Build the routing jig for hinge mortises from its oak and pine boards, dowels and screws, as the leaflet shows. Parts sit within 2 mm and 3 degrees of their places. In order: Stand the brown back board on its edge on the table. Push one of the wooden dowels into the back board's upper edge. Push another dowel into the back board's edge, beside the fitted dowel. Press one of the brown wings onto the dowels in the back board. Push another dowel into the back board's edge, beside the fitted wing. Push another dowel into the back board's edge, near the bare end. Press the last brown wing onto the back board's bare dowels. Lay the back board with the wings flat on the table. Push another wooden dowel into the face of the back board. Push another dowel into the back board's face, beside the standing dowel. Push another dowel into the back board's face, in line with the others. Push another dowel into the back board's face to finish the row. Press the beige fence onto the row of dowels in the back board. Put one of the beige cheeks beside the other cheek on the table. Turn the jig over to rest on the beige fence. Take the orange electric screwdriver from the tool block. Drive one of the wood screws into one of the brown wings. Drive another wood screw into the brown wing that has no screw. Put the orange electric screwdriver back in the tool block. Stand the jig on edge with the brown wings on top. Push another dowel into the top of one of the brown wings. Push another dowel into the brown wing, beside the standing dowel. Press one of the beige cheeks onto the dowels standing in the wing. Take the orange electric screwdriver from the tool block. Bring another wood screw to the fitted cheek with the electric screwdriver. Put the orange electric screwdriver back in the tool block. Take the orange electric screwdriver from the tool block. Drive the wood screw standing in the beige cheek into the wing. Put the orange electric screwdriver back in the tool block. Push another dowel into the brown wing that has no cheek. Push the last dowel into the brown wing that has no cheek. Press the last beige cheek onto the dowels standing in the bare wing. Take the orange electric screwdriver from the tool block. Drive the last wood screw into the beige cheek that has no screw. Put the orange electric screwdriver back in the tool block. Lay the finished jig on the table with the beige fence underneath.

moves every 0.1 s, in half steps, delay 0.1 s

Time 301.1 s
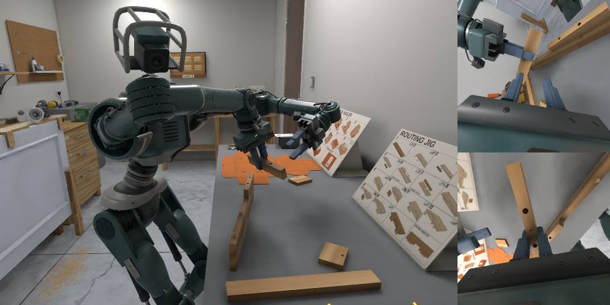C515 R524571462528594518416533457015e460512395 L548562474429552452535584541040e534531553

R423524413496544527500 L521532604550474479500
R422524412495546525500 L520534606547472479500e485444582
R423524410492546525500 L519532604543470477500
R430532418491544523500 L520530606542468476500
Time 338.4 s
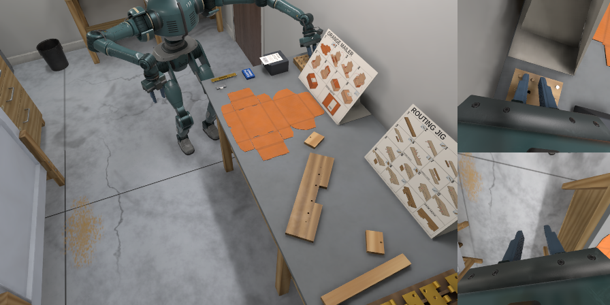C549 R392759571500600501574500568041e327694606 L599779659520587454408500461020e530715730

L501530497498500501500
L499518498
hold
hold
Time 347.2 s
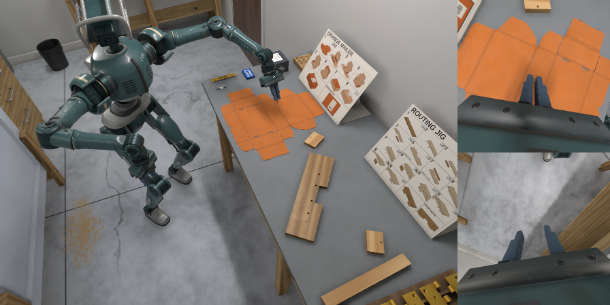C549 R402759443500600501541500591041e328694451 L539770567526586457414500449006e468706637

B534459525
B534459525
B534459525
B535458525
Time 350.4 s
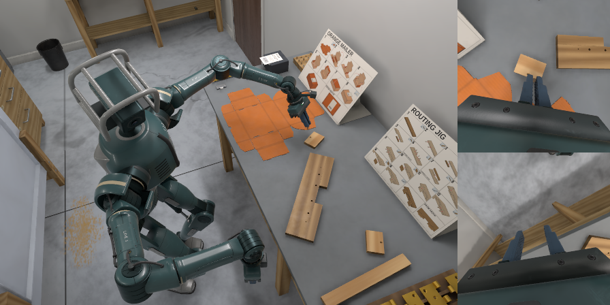C549 R498759349500600500498500600041e428694324 L569770520542586472444500417006e474706553

B503496503
B502498501
B505498501
B515497504
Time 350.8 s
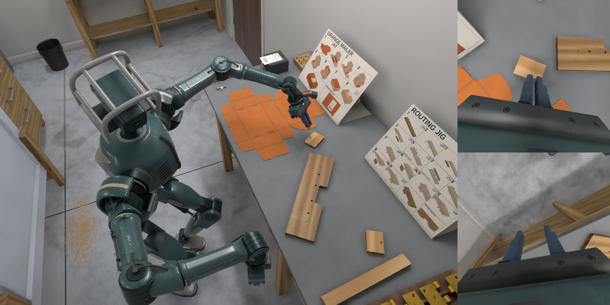C549 R500759348500600500497500600041e430694322 L569770519542586472445500416006e475706552

B530496508
B544494512
B554492514
B559491516
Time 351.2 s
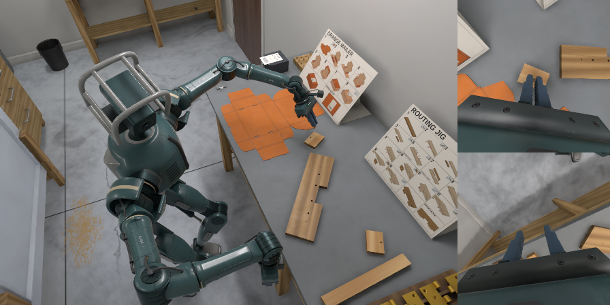C549 R513759347500600500495500600041e444694320 L578770520543586473447500415006e484706550

B562491517
B561492516
B555492515
B546493512
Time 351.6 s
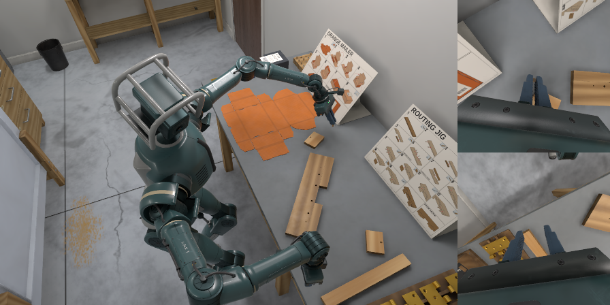C549 R543759346500600500490500600041e475694316 L600770522544586475451500413006e504706548

B534495509
B521497506
hold
hold
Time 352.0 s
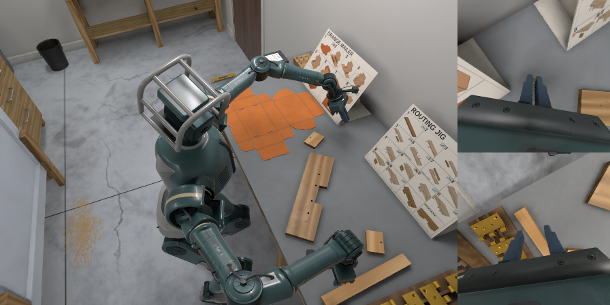C549 R561759347499600500488499599041e494694314 L614770524544587477454500411006e516706547

hold
hold
hold
hold
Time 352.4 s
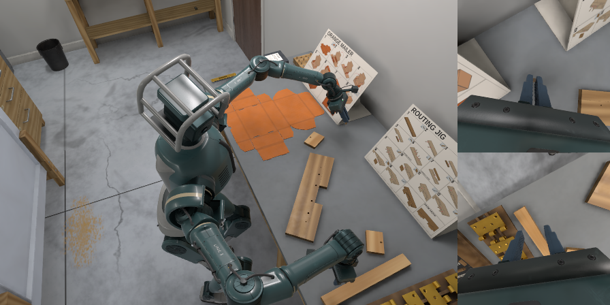C549 R561759347500600500487500599041e494694314 L613770524545586477454500411006e516706547

hold
hold
L485500478501510502500
L469500454503520503500
L455498432503528503500
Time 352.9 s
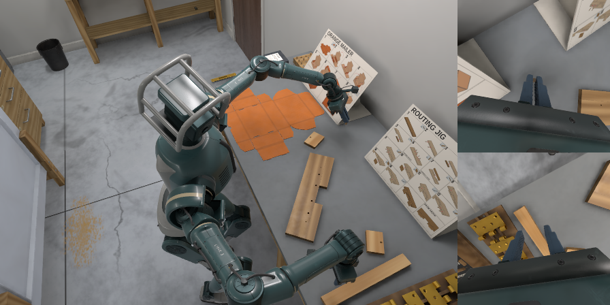C549 R561759347500600500487500599041e494694314 L612770522543587475451500413006e515706547

L445500418503534503500
L440500411503538503500
L439500412501540504500
L438498410501540504500
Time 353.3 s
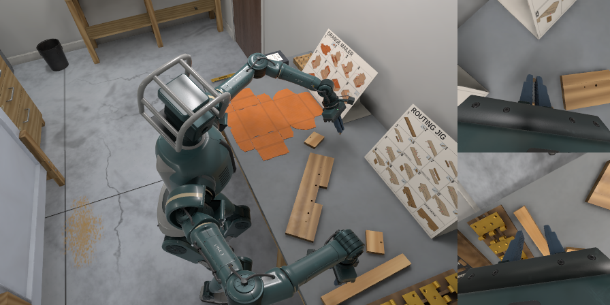C549 R561759347500600500487500599041e494694314 L601770506535588469433501426006e513704549

L438498410501540502500
L436498407498540501500
L437500408498540501500
L438500410496540501500
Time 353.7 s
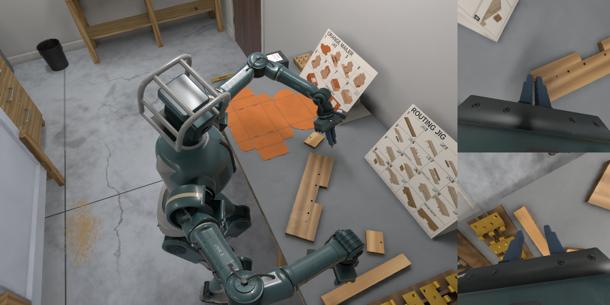C549 R561759347500600500487500599041e494694314 L588769487524589461414500449006e514703548

L441504413496540500500e518498480
L451522427495536498500
L462540446495530498500
L478548470496522500500
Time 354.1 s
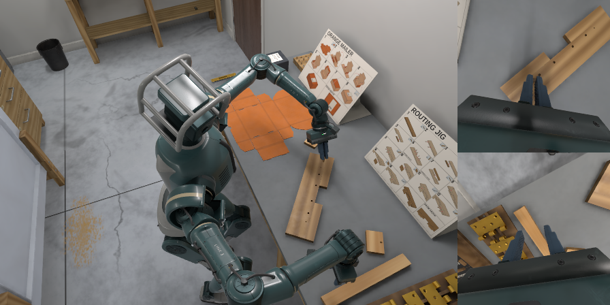C549 R561759347500600500487500599041e494694314 L576771469512588453403500475006e517704545

L491544488497514499500
L499528498
hold
hold
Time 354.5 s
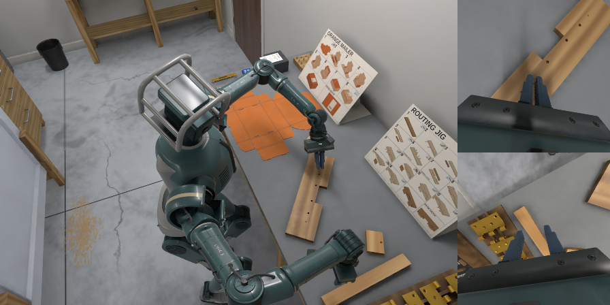C549 R561759347500600500487500599041e494694314 L573780465507587450401500486006e519709543

hold
L498508501
L498514501
L498518501
L500516500
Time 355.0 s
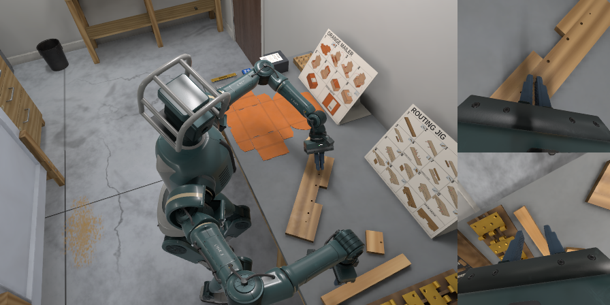C549 R561759347500600500487500599041e494694314 L573781465507587450401500486006e519709543

L501512497
L500508496
L500506496
L501508497
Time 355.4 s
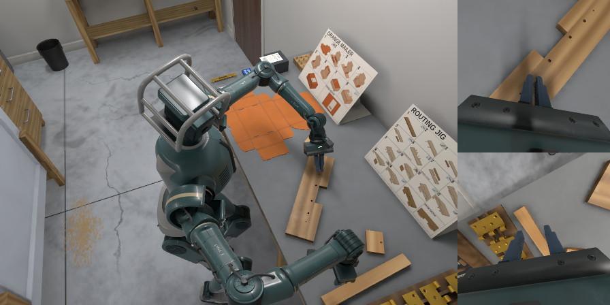C549 R561759347500600500487500599041e494694314 L573784465507587450401500486006e520711542

L500508500
L500508500
hold
hold
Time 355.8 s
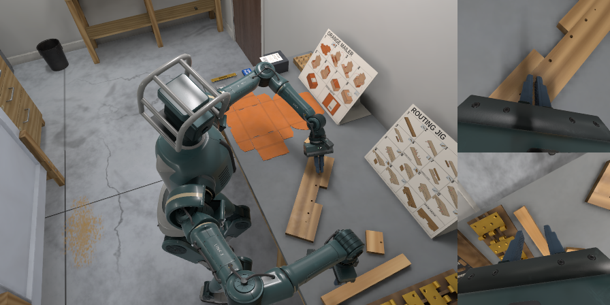C549 R561759347500600500487500599041e494694314 L573785464508586450401501486006e520711542

hold
L500504500501500502514
hold
hold
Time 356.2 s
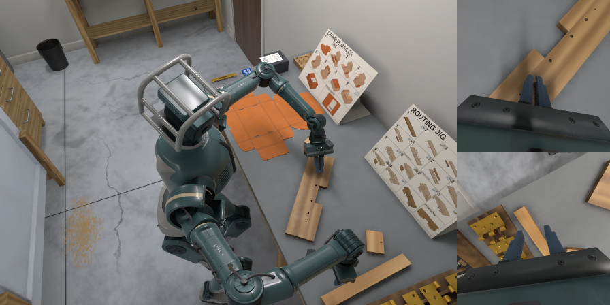C549 R561759347500600500487500599041e494694314 L573785465507587450401500486011e520711542

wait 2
L500500500
L500492500
L500480500
L504476500506500500500
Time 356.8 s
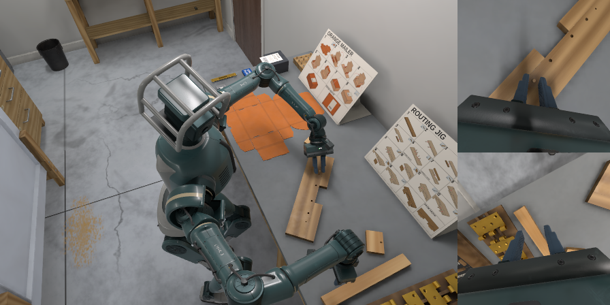C549 R561759347500600500487500599041e494694314 L573785464507587450401500486020e520711542

L509486501520500503500
L516498502532500505500
L518500502536500505500
L514502503529500504500
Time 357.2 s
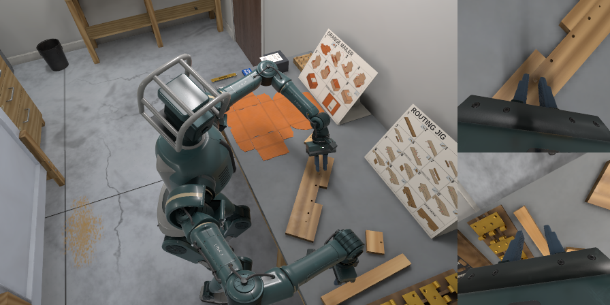C549 R561759347500600500487500599041e494694314 L575782465506591459401500486020e524706537

L507504502
L501512504
L501514502
L500518500
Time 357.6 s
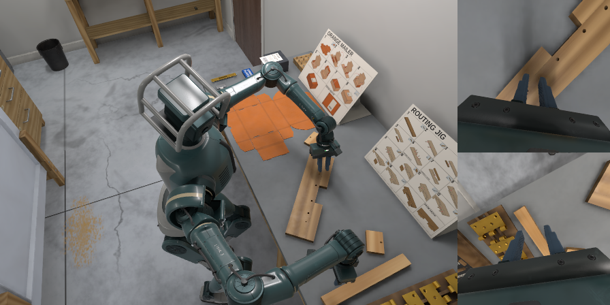C549 R561759347500600500487500599041e494694314 L577783465503596474401500486020e527704531

L500524500
L498528501
L498532501502500499500
L498536501
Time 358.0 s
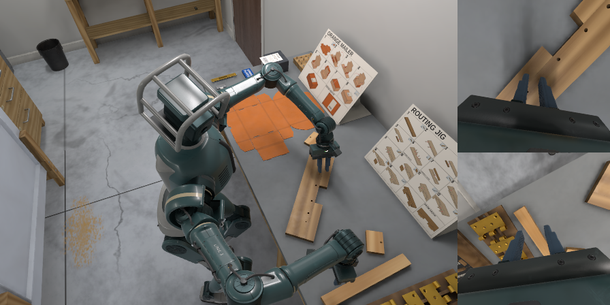C549 R560759347500600500487500599041e494694314 L577784465504596473401500486020e527705531

L498540501
L498542501
L498544501
L498534501
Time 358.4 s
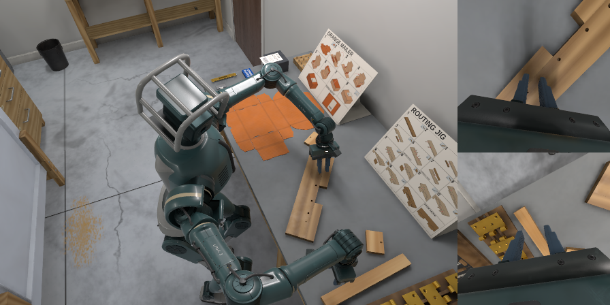C549 R560758347500600500487500599041e494694314 L577785465504596473401500486021e527705531

L498516501
L498506501
hold
L500506500
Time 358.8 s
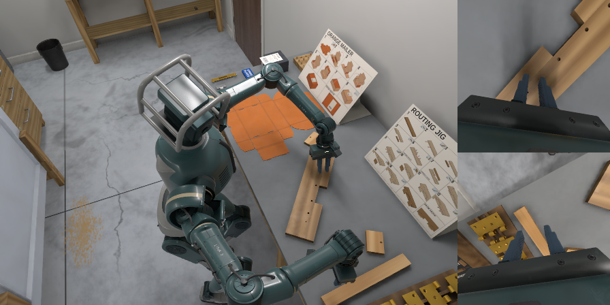C549 R561759347500600500488500599041e494695314 L577785465503597474401499486020e527705531

hold
hold
L500486500
L498466501
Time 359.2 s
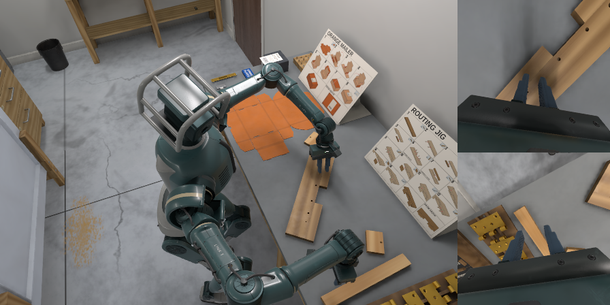C549 R561759347500600500488500599041e494694314 L577785465504597474401500486020e527705531

L500456500
L500462500
L500476500
hold
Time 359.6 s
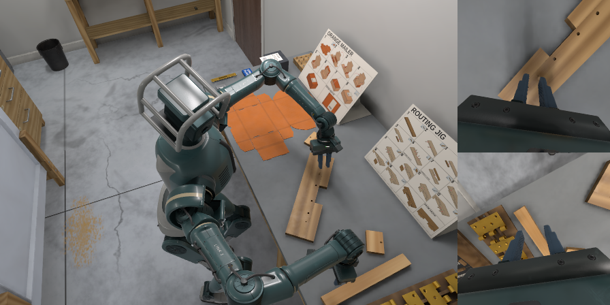C549 R561759347500600500487500599041e494694314 L577777465504597474401500486020e526701532

hold
hold
B499501500
B498503498
B496505496
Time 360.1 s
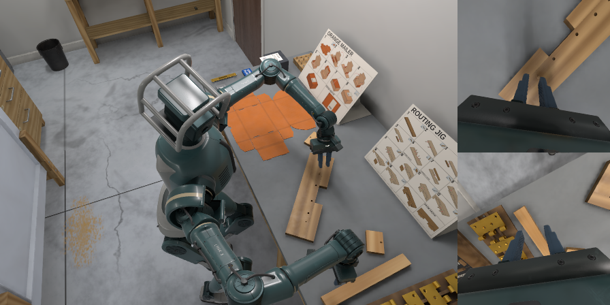C549 R561759347500600500488499599041e494694314 L577776465504597474401500486020e526701532

B494508494
B492512493
L500500500 B490515491
B488518489
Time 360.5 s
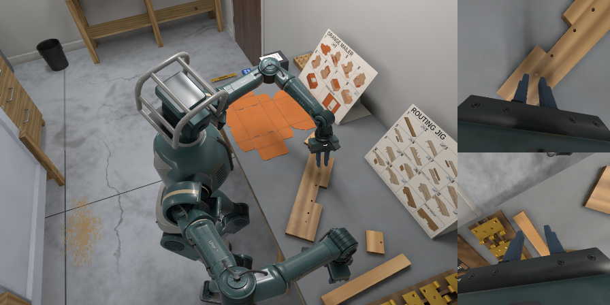C549 R556759349500600501489499599041e490694317 L575776467503597474401500488020e525701534

B486520488
B484523486
B482526484
B481528482
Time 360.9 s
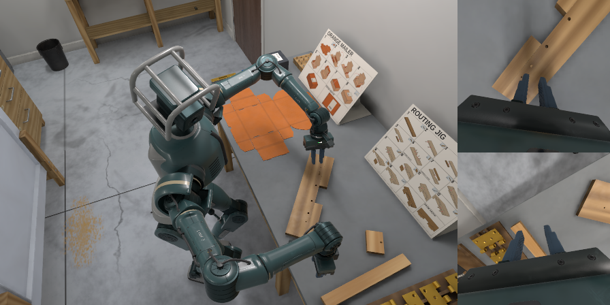C549 R547759354500600501493499600041e480694324 L570776471502597474400500492020e523701540

B480530482
B478532481
B477534479
B476536477
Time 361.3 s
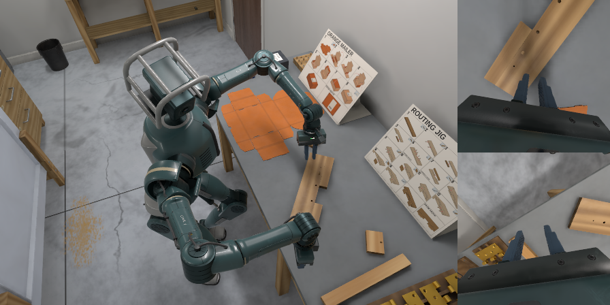C549 R536759360500600501498499600041e466694335 L564776477501597474400500496020e520701548

B475537477
B474538477
B473539476
B473540475
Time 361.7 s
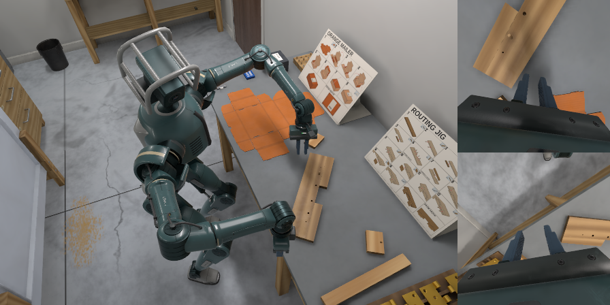C549 R518759372500600501506499600041e449694350 L556776486499597474400500504020e518701559

B473541474
B472542474
B472542474
B472541475
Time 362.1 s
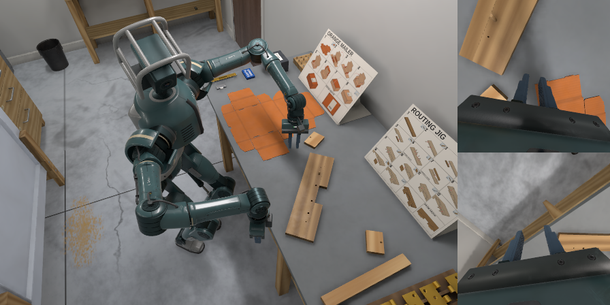C549 R502759385500600501513500599041e431694368 L548776495497597474401500512020e516701571

B473541475
B473541475
B473540475
B474538476
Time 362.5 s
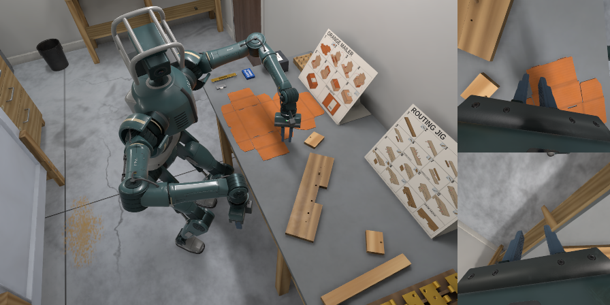C549 R487759398500600501520500598041e415694387 L541776505495597475402500519020e515701583

B474537477
B475536478
B477535479
B478533479
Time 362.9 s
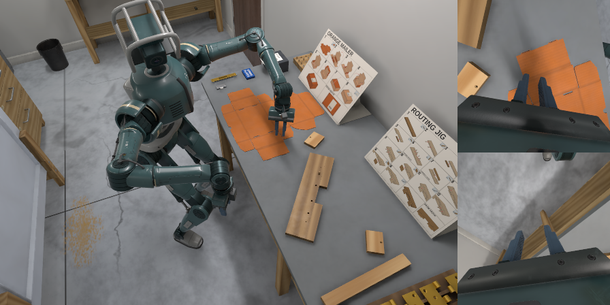C549 R475759412500600500527500596041e402694405 L536776515494597475403500526020e514701595

B479531480
B481528482
B482526484
B484524486
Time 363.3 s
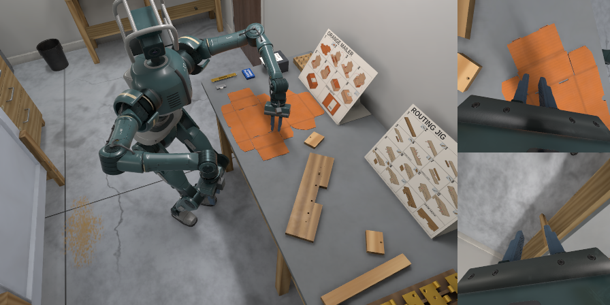C549 R465759423500600500532500595041e392694421 L532776522492597475405500531020e515701604

B485521487
B488518489
B489515490
B491513492
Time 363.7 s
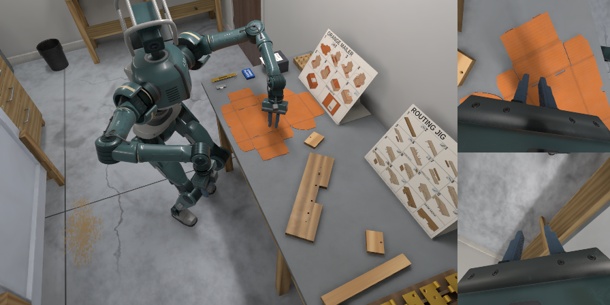C549 R459759431500600501536500593041e385694433 L529776528491597476406500534020e515701610

B493510494
B496507496
B498503498
hold
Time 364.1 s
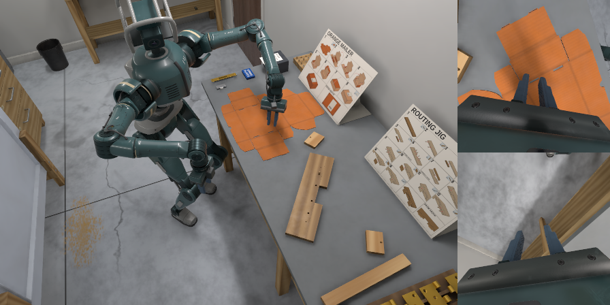C549 R456759435500600500537500593041e382694439 L528776531491597476407500536020e516701613

hold
hold
hold
L505474509502492499500
L511444517502484499500
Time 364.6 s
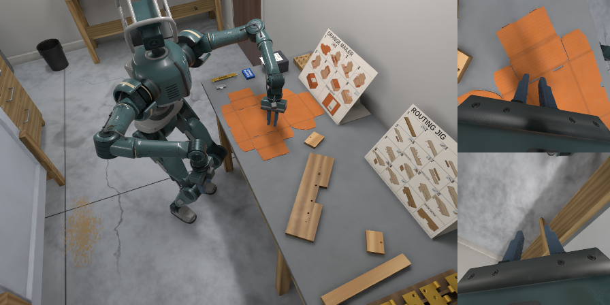C549 R456759435500600501537500593041e382694439 L528776530491597476407500536020e516701614

L514416527503478497500
L517406532503474497500
L521400537504472499500
L525402544504470499500
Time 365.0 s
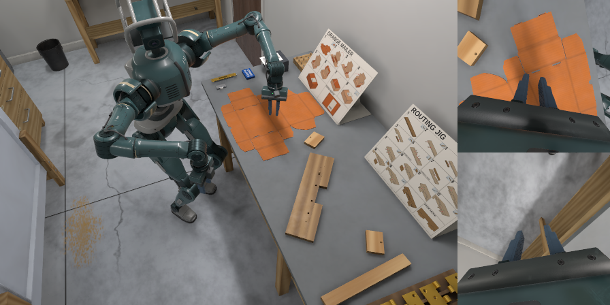C549 R456759435500600501537500593041e382694439 L531761535496597476402502522020e514693620

L536418559503470497500
L542440576503470497500
L552464591503470497500
L554484597501470497500e479500568
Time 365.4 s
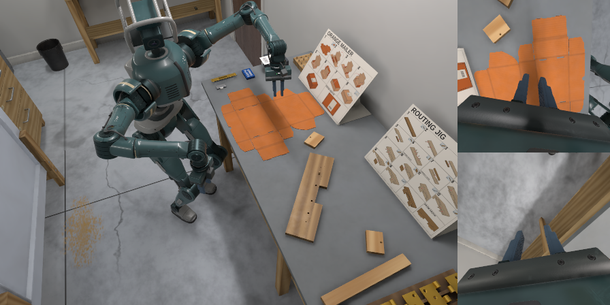C549 R456759435500600501537499593041e382694439 L538743548503598478400503500020e510686630

L555496599500470496500
L556500601500470496500
L556500601500472496500
L558500600500472496500
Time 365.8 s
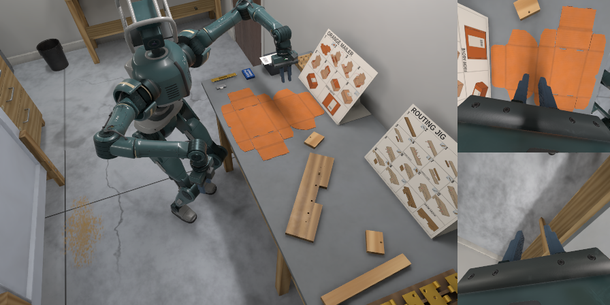C549 R456759435500600501537499593041e382695439 L549741569510597480403506478020e505688644

L558500600500470496500
L555500599498470494500
L555500599498470494500e479518540
L556500603498470494500e481514533
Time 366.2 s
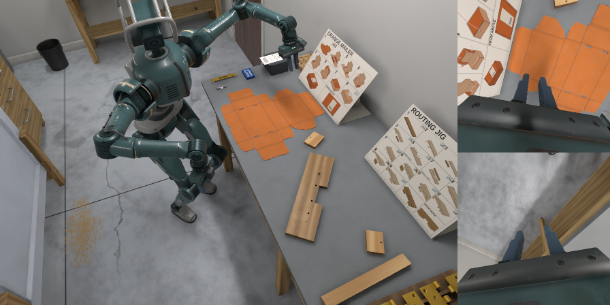C549 R456759435500600501537499593041e382695439 L561741590518597482410509458020e501693655

L556500601498470494500
L556500601496470495500
L557498598496470495500
L555500599496470495500
